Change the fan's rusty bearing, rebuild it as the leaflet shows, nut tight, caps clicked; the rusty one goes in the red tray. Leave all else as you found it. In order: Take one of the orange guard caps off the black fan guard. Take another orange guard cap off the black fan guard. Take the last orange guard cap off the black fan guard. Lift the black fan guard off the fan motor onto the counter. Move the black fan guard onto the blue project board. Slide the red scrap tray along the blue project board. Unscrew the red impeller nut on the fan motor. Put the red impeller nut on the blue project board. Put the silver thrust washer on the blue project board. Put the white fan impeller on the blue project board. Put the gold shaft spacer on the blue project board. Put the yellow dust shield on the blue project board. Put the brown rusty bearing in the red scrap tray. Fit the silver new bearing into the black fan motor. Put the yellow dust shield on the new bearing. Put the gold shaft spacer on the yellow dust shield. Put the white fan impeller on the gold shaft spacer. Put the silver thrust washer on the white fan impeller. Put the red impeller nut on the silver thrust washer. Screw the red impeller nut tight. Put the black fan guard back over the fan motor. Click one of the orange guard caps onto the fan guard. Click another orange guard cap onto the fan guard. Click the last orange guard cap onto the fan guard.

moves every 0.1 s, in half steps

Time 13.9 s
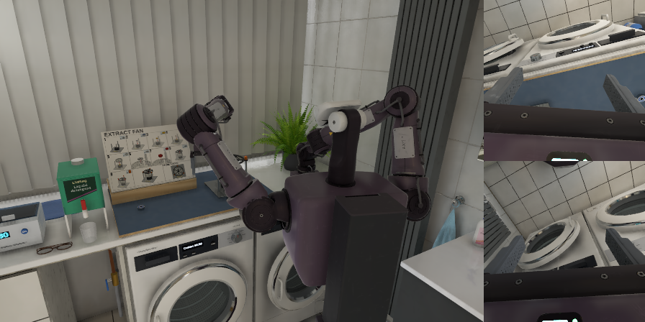C520 R562645531500600500401500488110e624539491 L469619544500600500401500488110e471550468

R502498497 L502498497
R502496497 L504496498
R503488500e498492503 L504488498e503490507
R503478500e497480505 L502476497e501478506
R502470497e497468505 L501466498e501468506
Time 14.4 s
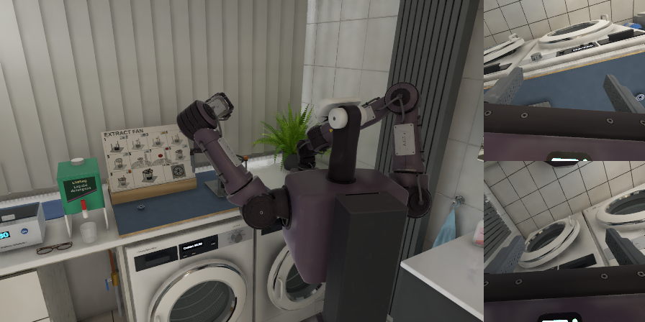C520 R562641531500600500401500488110e624537491 L469615544500600500401500488110e471547468

R502462497e496462502 L502460497e501462506
R502452497e498460499 L504452498e505458506
R502446497e501460498 L504446498e510456507
R503452500e499460502 L504452498e505458506
R503460500e495460504 L502460497e501460506
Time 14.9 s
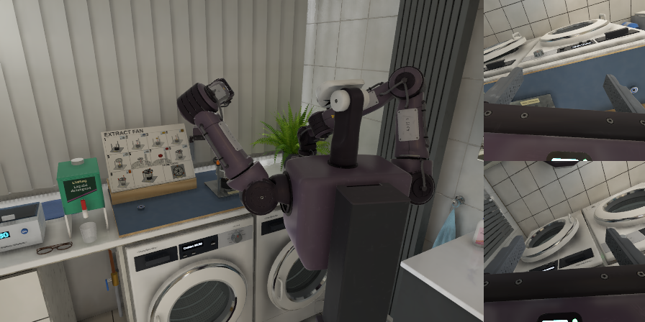C520 R562629531500600500401500488110e624525490 L469602544500600500401500488110e472536468

R501462498e495460504 L501460498e501460506
R501458498e498460503 L501458498e501460506
R502456497e498460503 L502456497e503460507
R504460498e498462503 L502458497e501462506
R504460498e498462503 L504458498e503462507
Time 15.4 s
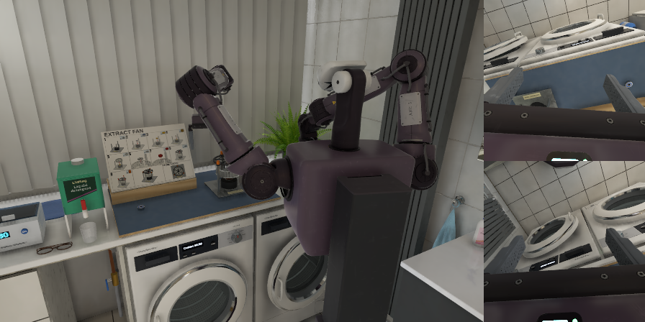C520 R562617531500600500401500488110e624514490 L469591544500600500401500488110e472524468

R502460497e497462505 L504460498e501462506
R502460497e497462505 L502460497e501460506
R504460498e498460503 L502458497e503460507
R503458500e496460502 L502456497e503460507
R501458498e495462504 L504458498e503460507
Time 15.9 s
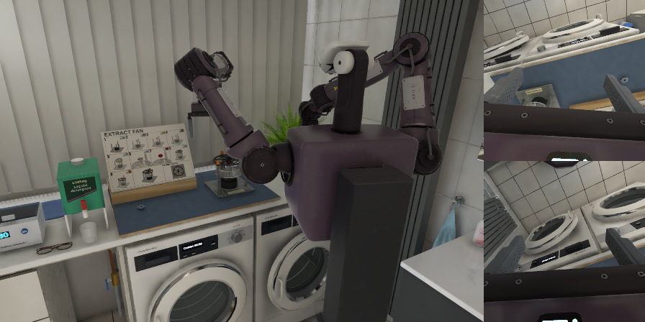C520 R562606531500600500401500488110e624503490 L469580544500600500401500488110e472513468

R502460497e497462505 L504462498e501462506
R502462497e497462505 L502460497e501462506
R504460498e498462503 L502458497e503460507
R504460498e496462502 L504458498e503462507
R504460498e496462502 L504460498e501462506
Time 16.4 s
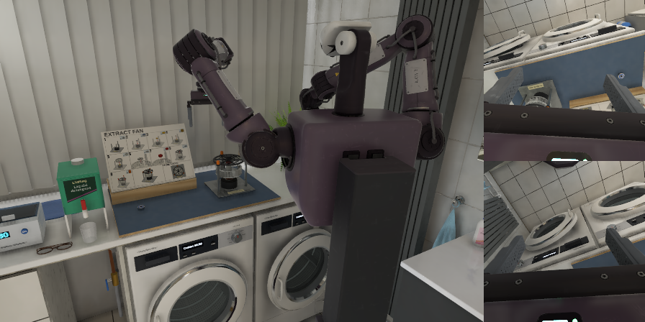C520 R562595531500600500401500488110e624492490 L469569544500600500401500488110e472502468

R502464497e495462507 L502464497e498464506
R502474497e492466511 L502474497e494468505
R501486498e493480510 L504484498e498480506
hold
hold
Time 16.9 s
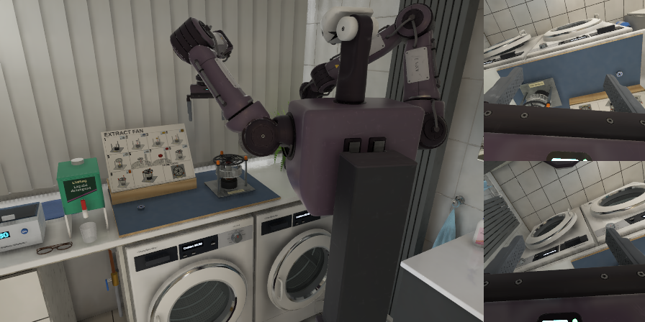C520 R562591531500600500401500488110e624485491 L469564544500600500401500488110e470495468

R504496498
hold
hold
B501500500
B505499501
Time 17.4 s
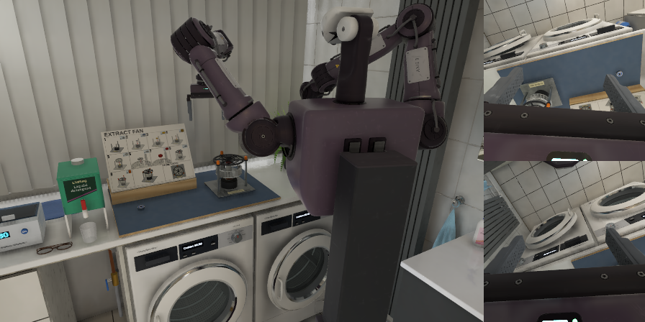C520 R562590531500600500401500488110e624485491 L469564544500600500401500488110e471495468

B513498504
B522497506
B529496508
B535495509
B539494510
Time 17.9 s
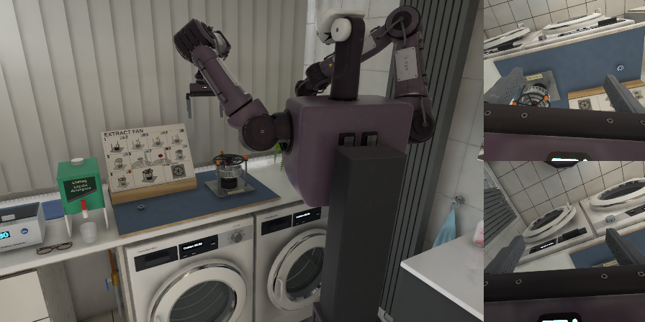C520 R560591547500600500401500485110e622485506 L466564557500600500401500485110e470495479

B543494511
B545494512
B545494513
B544494513
B541495511
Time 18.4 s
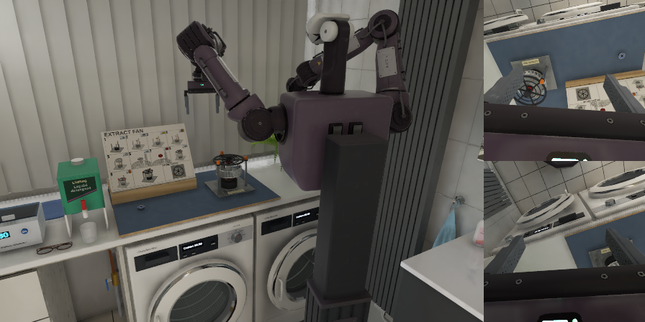C520 R555591571500600500402500481110e620485532 L461564576500600500402500481110e468495498

B538495510
B532495508
B526496507
B518498505
B510499503
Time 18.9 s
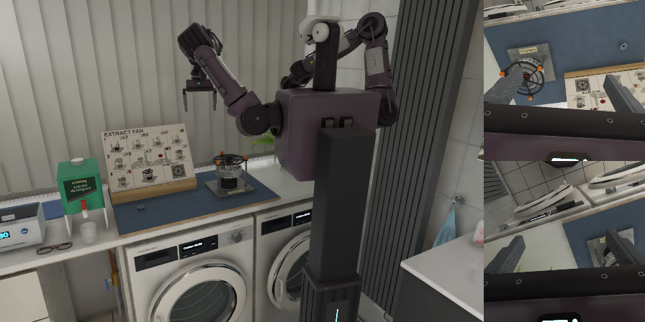C520 R551591585500600500402500478110e617485550 L457564589500600499402500478110e466495511

hold
B501500500
B501500500
B503499501
B504499501
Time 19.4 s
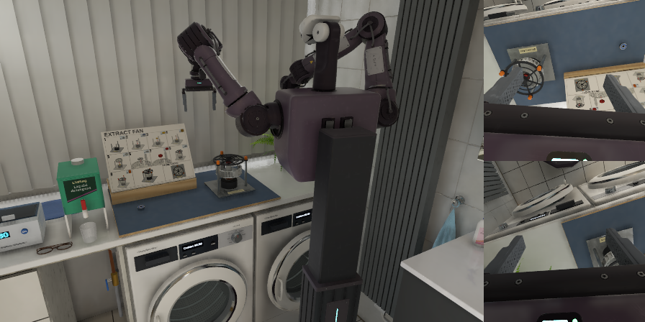C520 R551590585500600501403500478110e617485552 L457564588500600500402500478110e466495513

B505499501
B506499502
B507499502
B507499502
B508499502
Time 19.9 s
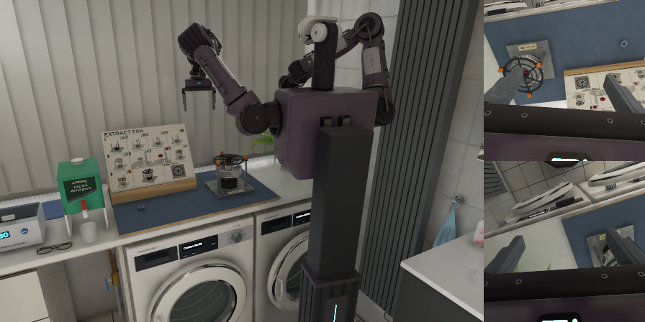C520 R550591589500600500403500477110e616485556 L456564591500600500403500477110e466495516

B508499502
B509499502
B510498503
B510498503
B510499503
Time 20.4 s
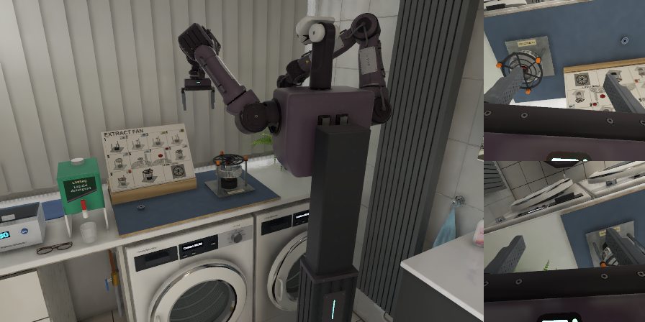C520 R549591595500600500403500476110e615485561 L455564596500600499403500476110e466495520

B510499503
B510498503
B510498503
L504498498 B510499502
B510499502
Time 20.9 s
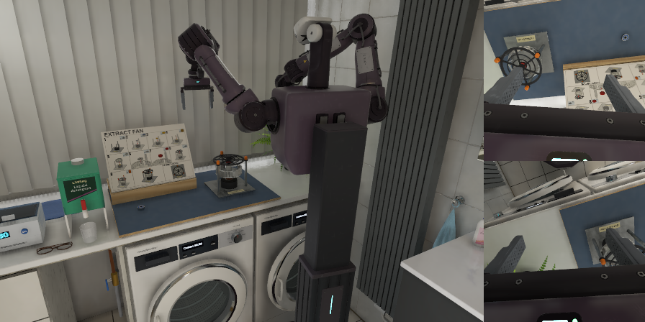C520 R547591600500600500403500475110e614485567 L453564600500600500403500475110e465495525

B510498503
B510498503
B509499502
B508499502
B507499502
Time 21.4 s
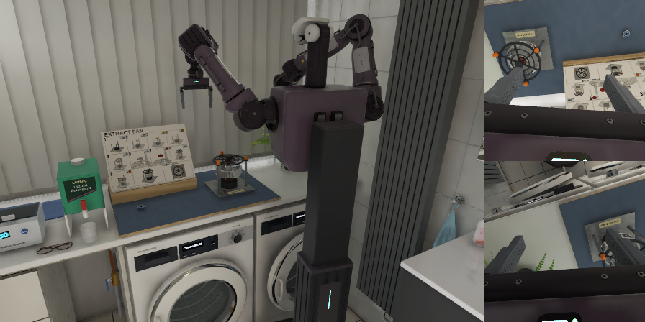C520 R546591605500600500403500474110e613485573 L452564604500600500403500474110e464495529

B506499502
B506499502
B505499501
B504500501
B503500501
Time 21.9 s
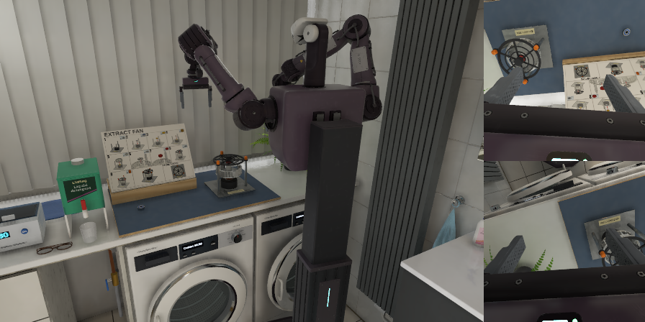C520 R545591607500600500404500474110e612485576 L451564606500600500404500474110e464495531

hold
B501499500
hold
B501500500
B502500501
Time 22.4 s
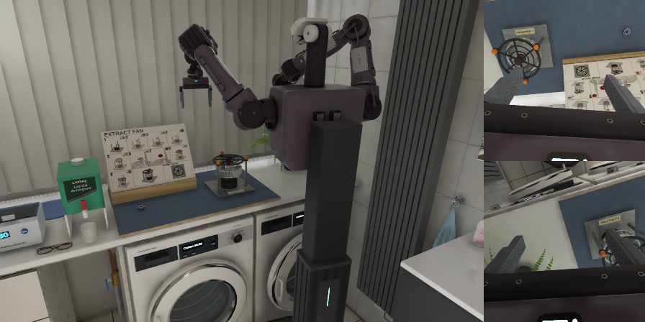C520 R545590608500600500404500474110e612485577 L451564607500600500404500474110e464495532

B503500501
B503500501
B504500501
B505499501
B505499501
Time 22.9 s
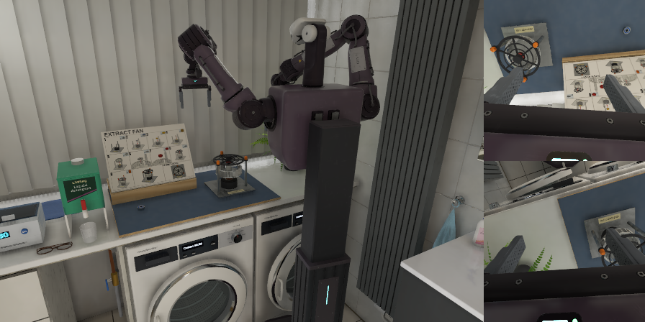C520 R544591610500600500404500473110e611485579 L450564609500600500404500473110e463495533

B504499501
B504499501
B505499501
B505500502
B504500501
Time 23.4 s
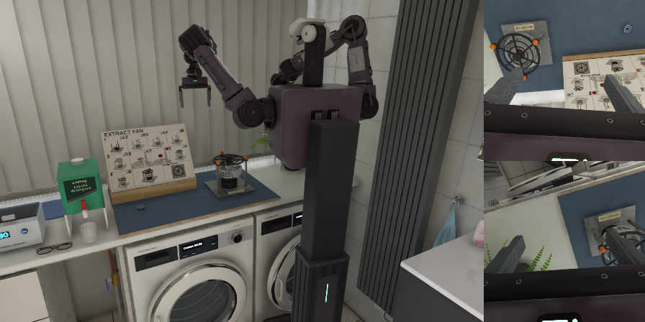C520 R543591612500600500404500473110e611485582 L449564610500600500404500473110e463495535

B503499501
B503499501
hold
hold
hold
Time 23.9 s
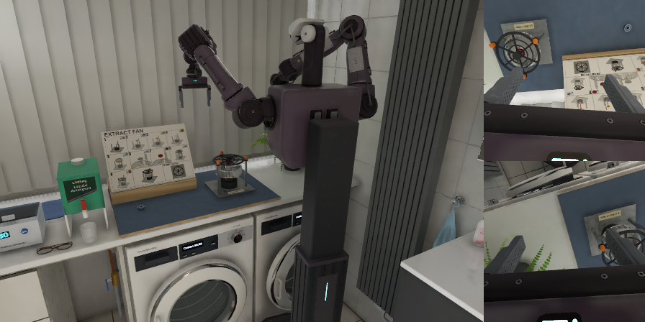C520 R543591613500600500404500473110e610485583 L449564611500600500404500473110e463495536

hold
hold
hold
hold
hold
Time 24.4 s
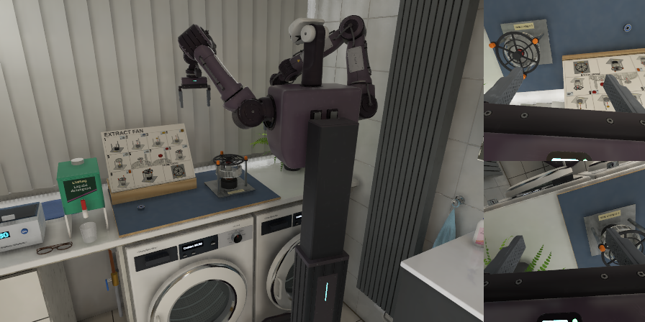C520 R543591613500600500404500473110e610485583 L449564611500600500404500473110e463495536

hold
hold
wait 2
L501498496
L493496493503498500500
L486494488506496499500
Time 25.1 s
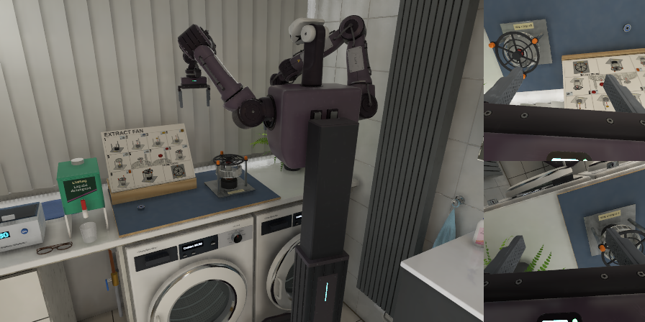C520 R543591613500600500404500473110e610485583 L448564611501600500404501472110e462495535

L480492481506496499500
L473492476507496497500
L470492474510496497500
L468496470510494497500e487508464
L464498467511494495500
